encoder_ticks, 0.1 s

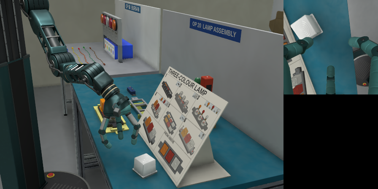R joints 37 44 58 22 -57 144, 606 -356 104, 16 -13 -98, -98 12 -18, 78, tips 0 -47 152, 41 24 152, -41 24 152. Torso joints 679. Base. Camera 923 -1212 608, -26 90 -35, 96 28 1
2471,2553,2710,2300,1404,3685,78,0,-47,152,41,24,152,-41,24,152,679,0,0,2048

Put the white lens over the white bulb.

2466,2568,2671,2299,1424,3680,78,0,-47,152,41,24,152,-42,24,152,679,26,0,2048
